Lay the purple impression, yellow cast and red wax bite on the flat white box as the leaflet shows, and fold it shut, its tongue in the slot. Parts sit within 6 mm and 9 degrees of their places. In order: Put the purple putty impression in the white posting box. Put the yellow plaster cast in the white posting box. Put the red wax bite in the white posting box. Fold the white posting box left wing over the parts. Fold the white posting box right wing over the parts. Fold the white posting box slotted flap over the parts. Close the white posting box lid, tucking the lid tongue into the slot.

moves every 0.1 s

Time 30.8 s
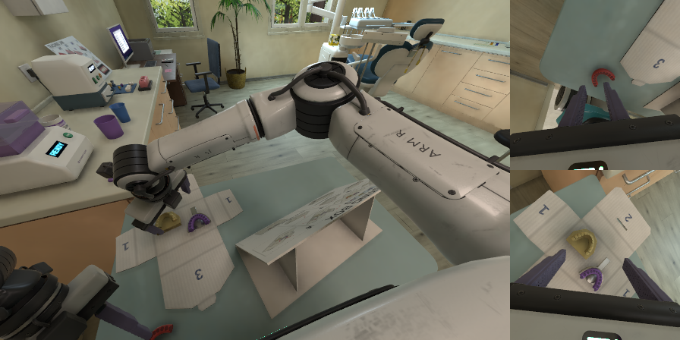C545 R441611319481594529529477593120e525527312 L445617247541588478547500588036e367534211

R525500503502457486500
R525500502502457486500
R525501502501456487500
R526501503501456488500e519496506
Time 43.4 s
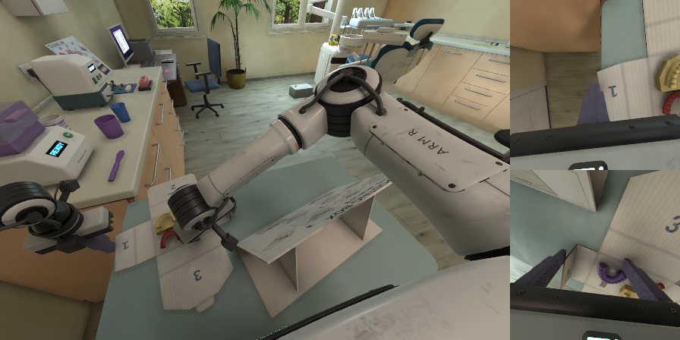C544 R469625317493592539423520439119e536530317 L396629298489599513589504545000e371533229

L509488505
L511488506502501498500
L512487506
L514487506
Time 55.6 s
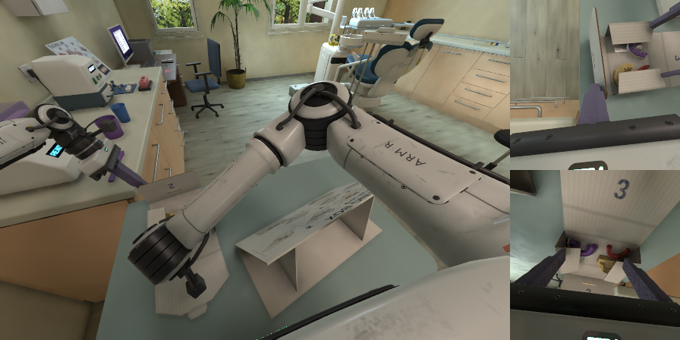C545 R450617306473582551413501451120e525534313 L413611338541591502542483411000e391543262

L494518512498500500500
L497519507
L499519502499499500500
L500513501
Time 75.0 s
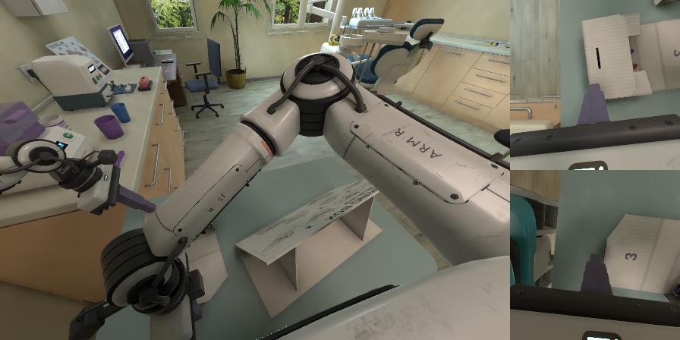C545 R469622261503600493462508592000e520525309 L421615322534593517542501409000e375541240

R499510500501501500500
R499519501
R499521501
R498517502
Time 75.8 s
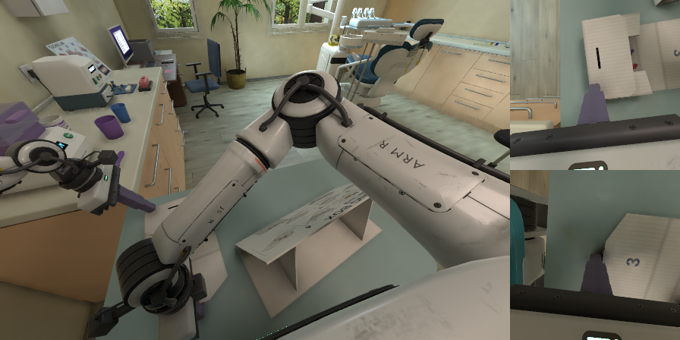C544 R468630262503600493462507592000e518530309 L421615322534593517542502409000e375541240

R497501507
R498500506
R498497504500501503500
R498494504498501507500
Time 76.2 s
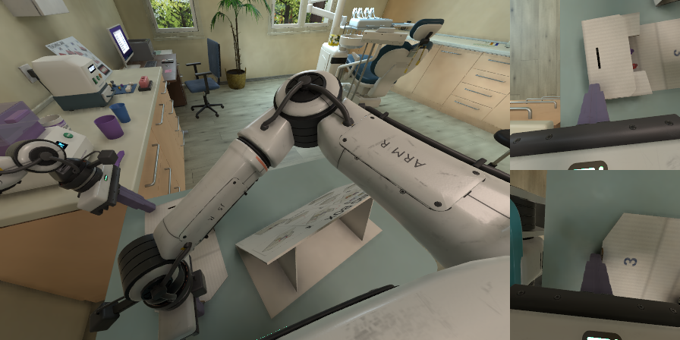C544 R467630263502600493463507592000e520530310 L421615322534593517542502409000e375541240

R498487504496500510500
R498480506496500510500
R497474508499500507500
R495471510
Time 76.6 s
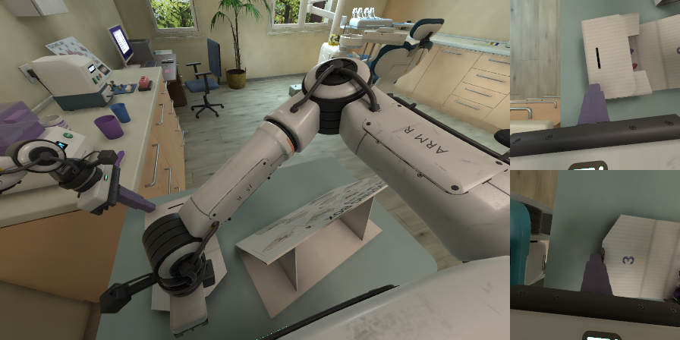C545 R467622264489599487461508592000e529526314 L421615322534593517542502409000e375541240

R492468514503501501500
R490468518503501502500
R489472523504501502500
R488478525504501502500
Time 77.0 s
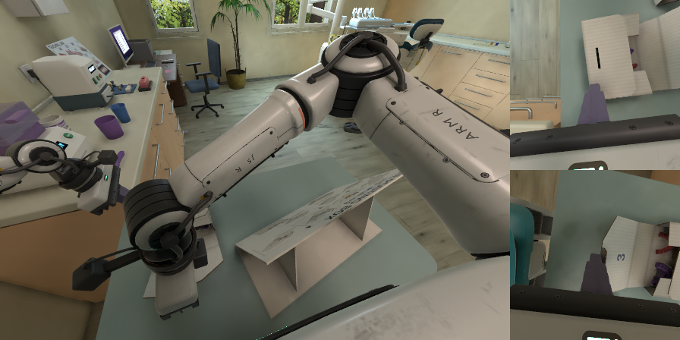C544 R464609269488599490462504592000e533519314 L421615322534593517542502409000e375541240

R488488524507502503500e502484496
R489496522510502504500e497484494
R489502521512502502500
R489507523512502499500
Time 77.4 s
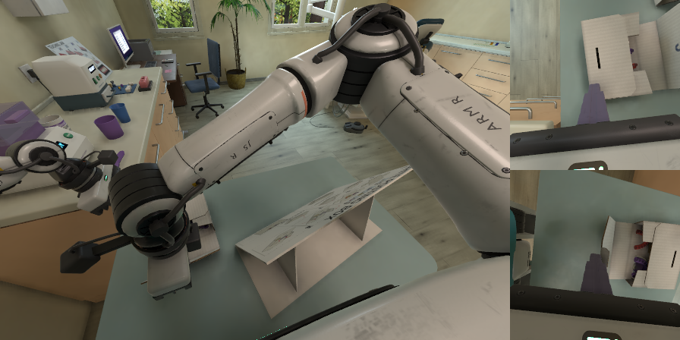C544 R460606278484599502464492593000e532514312 L421615322534593517542502409000e375541240

R487514528513500497500
R487521529513498496500
R492522519511498497500
R497521508509498498500
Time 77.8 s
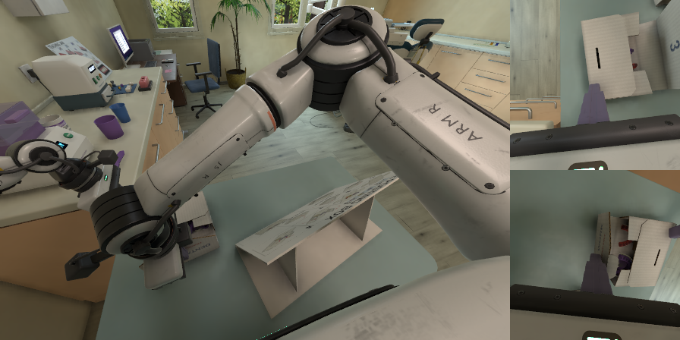C545 R456613288489597519461478590000e522515308 L421615322534593517542502409000e375541240

R500519502
R500516500500500499500
R500510499497500499500
R500503500496500498500
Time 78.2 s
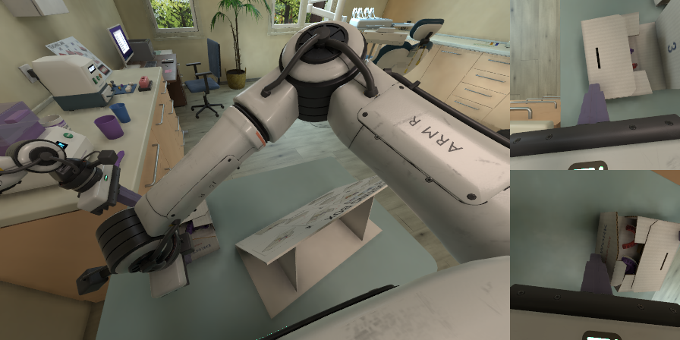C545 R456619287491597521460477589000e519518307 L421615322534593517542502409000e375541240

R498495504496500498500
R497489508496500498500
R495486512496500499500
R493486516497500499500
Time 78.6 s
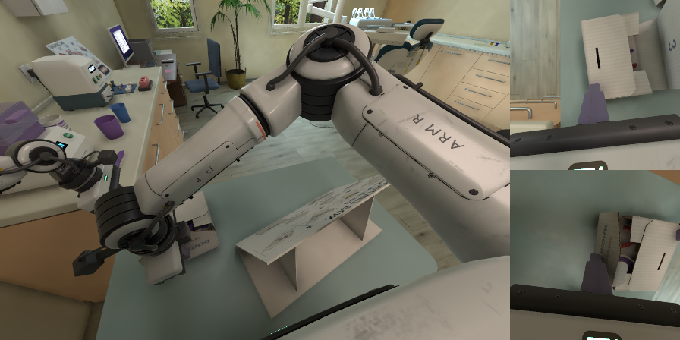C545 R455615290493599516459483590000e522518308 L421615322534593517542502409000e375541240

R491487519497500499500
R489489521496500499500
R488492523495500498500
R488496524494501498500
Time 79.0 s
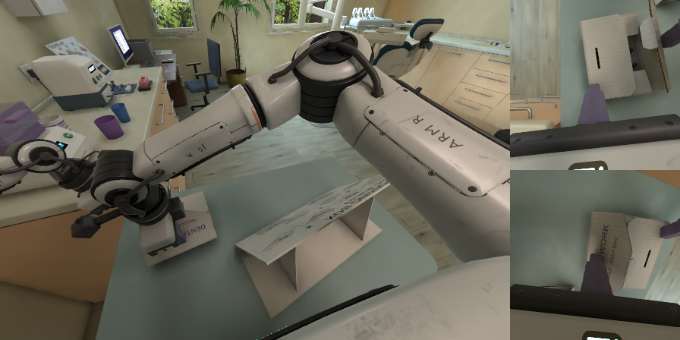C545 R452611298497599510459490590000e523520309 L421615322534593517542502409000e375541240

R488500524494501498500
R489504522494500498500
R491507518496500499500
R493509514498500500500
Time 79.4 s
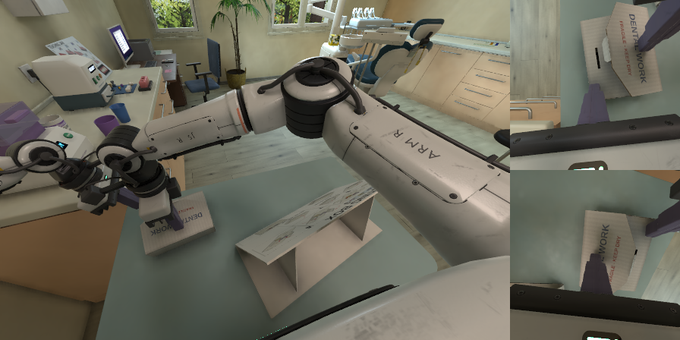C545 R447612307500600501459499591000e520526309 L421615322534593517542502409000e375541240

R496507508
R498504503500500500500
hold
hold
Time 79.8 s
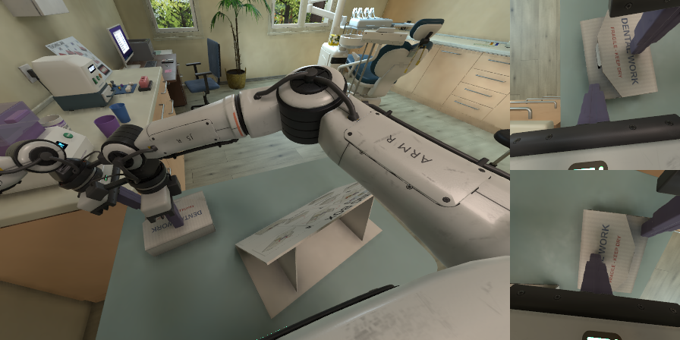C545 R446613309500600500459500591000e519528309 L421615322534593517542502409000e375541240

R500502500500499500500
R501502501500498500500
R501503502
R501504502
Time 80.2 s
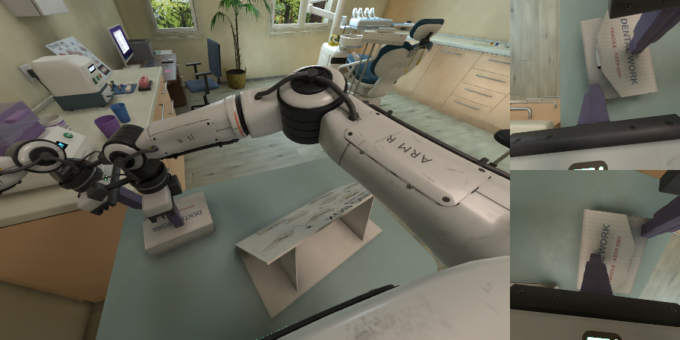C545 R446614309500600500457499590000e519528309 L421615322534593517542502409000e375541240

R501504501 L501509497498500500500
R501504501
R501505502
R500505502
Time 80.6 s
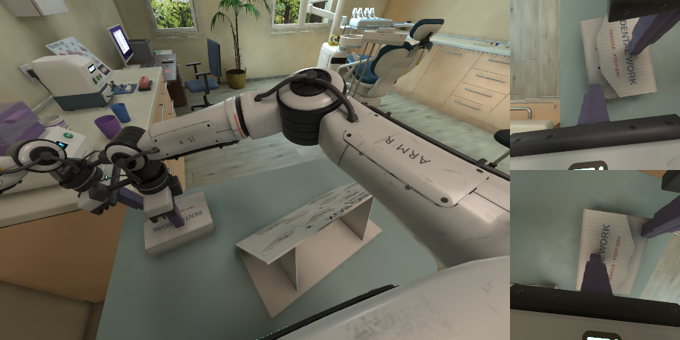C544 R446615310500600501457499590000e519529309 L421615322534593517542501409000e375541241

R500504502
R500504502
R500505502
R501506501
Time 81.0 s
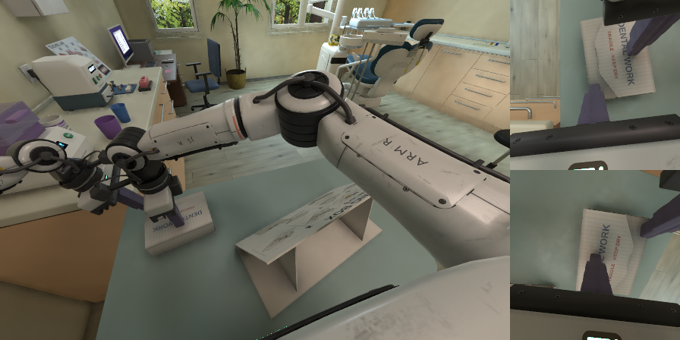C544 R446615310500600501457499590000e519530309 L421615322534593517542501409000e375541241

R501506501
R501507501
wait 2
R501501501 L501503497
R501495501499500500540 L500497497498500500540
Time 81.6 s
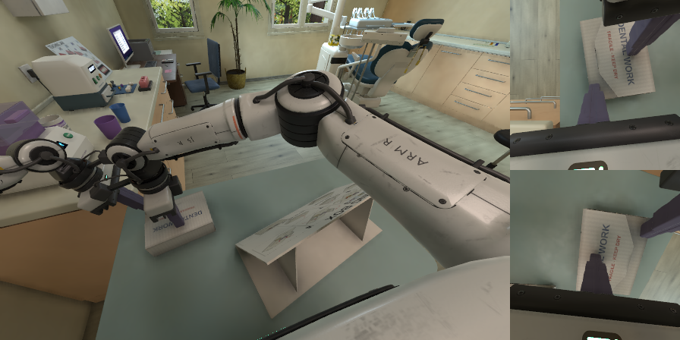C545 R446615310500600500457500590000e519529309 L421615322534593516542500409000e375541240

R503485501500500500540 L498488497499500500540
R507477499500500500540 L495477499500500500540
R516473499500500500540 L485472499500500500540
R525472501500500500540 L475472500500500500540
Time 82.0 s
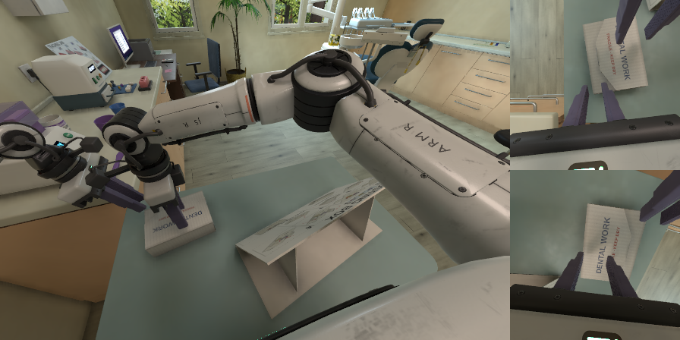C545 R451605311500600500457499590059e524524311 L416606321534593516542500409038e374538239

R530471501500500500540e530476508 L470471499500500500540
R531471500499500500540e530477506 L469471499500500500540
R527475500499500499539 L473475499500500500540
R521482501 L479481500500500500540
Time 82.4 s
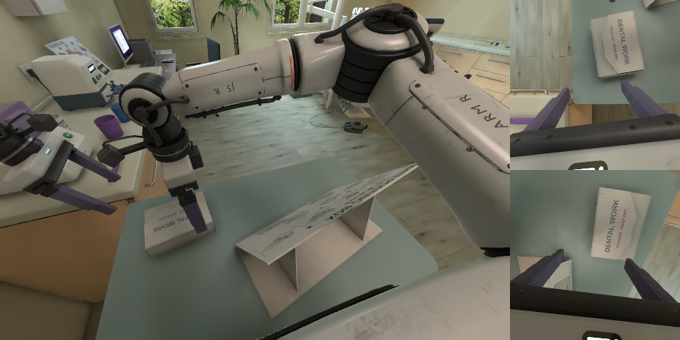C545 R463593311499600500457499590128e537514313 L404594321534593516542500409117e373534235

R512491500 L488491500500500500521
R504497500 L496498500
hold
hold
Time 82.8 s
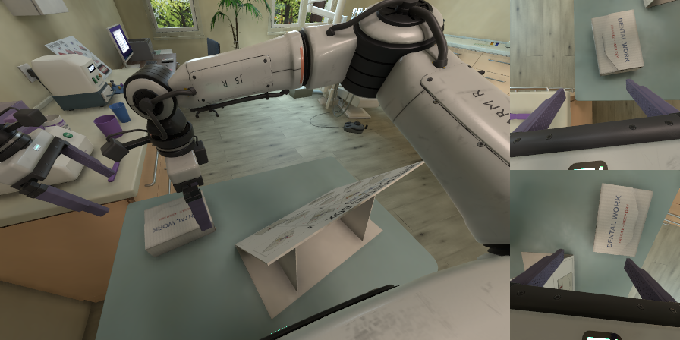C545 R466592311500600500457500590128e540513314 L402592320534593516542500409128e373534235

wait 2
R500500500 L500500500
hold
R500500499
hold
R500500500
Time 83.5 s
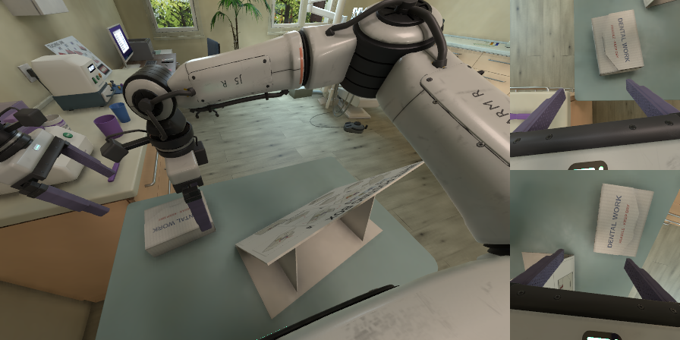C545 R466592311500600500457500590128e540513314 L403592320534593516542500409128e373534235

hold
hold
hold
hold
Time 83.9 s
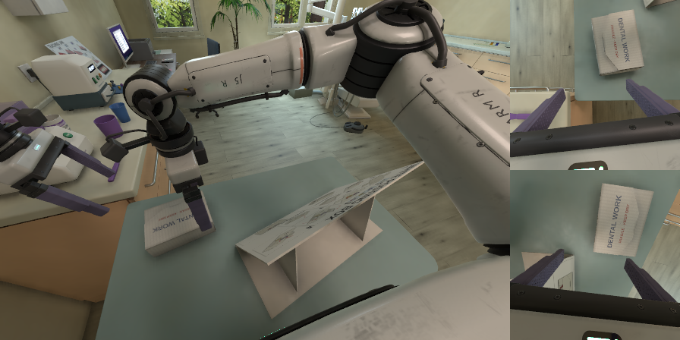C545 R466592311500600500457500590128e540513314 L403592320534593516542500409128e373534235

hold
hold
hold
hold
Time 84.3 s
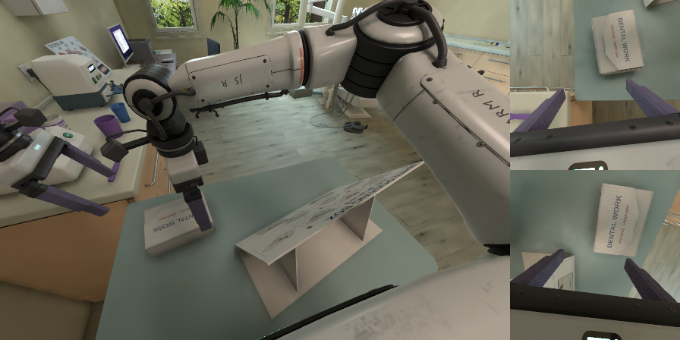C545 R466592311500600500457500590128e540513314 L403592320534593516542500409128e373534235

done
